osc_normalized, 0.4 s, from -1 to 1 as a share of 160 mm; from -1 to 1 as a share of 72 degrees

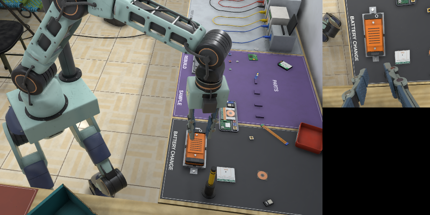R 496 310 183, -1 -1 -100, 50 86 -1, 35. Base. Camera 899 -98 856, -58 39 -72, 56 83 0

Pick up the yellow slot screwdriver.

[0.467, -0.117, -0.090, -0.001, 0.002, -0.137, 0.49, 0.000, 0.000, 0.000]
